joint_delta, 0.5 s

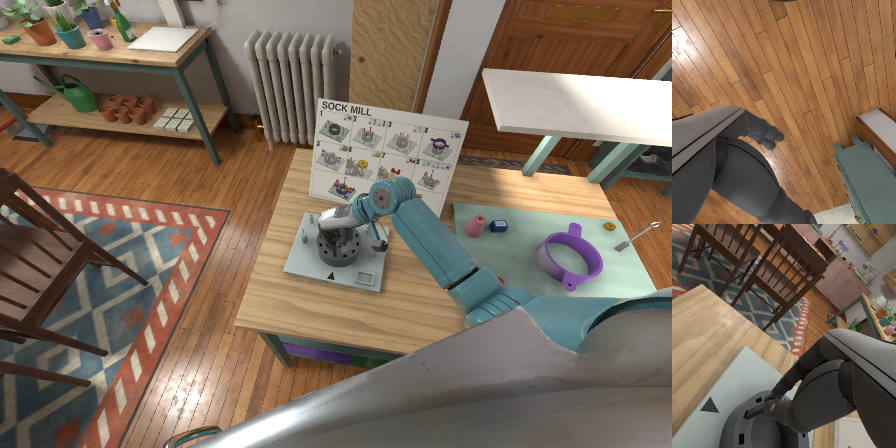R joints 14 14 -13 92 41 -70 -41, 451 -158 906, 2 2 -100, 61 79 3, 0, tips 15 37 124, 16 57 125, 6 45 62. L joints -45 15 -1 66 2 -56 -1, -258 381 718, -95 20 -25, -27 -9 96, 96, tips 15 12 123, 21 -106 124, 4 -106 125. Torso joints 457. Base. Head -21 54. Camera 96 -26 1505, 55 -21 -81, -36 -93 0

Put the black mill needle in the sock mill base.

R499499499488501511492501t501513496i502489496m500499501
